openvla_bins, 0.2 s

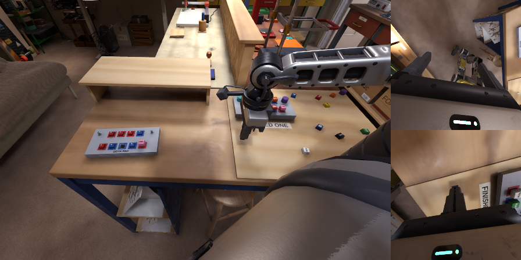R 151 12 514, 0 66 75, 7 -75 66, 2. L -422 128 49, 0 66 75, 62 -59 52, 110. Base. Head -34 49. Camera 436, 0 -66 -75

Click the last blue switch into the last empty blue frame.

113 118 115 128 127 127 0 128 128 128 128 128 128 255 128 128 128 128 128
